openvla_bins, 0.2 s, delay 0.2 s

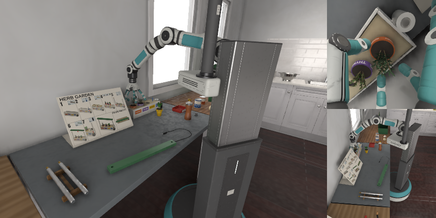R -251 -74 1351, -4 93 36, -61 -30 73, 67, tips 0 -41 146, 103 -33 137, 24 34 147, -25 33 147, -96 -31 142. Base. Camera 547, 4 -94 -35

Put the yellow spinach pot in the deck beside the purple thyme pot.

160 112 125 127 125 126 147 128 127 128 128 128 128 128 128 128 127 129 128 125 127 126 128 128 128
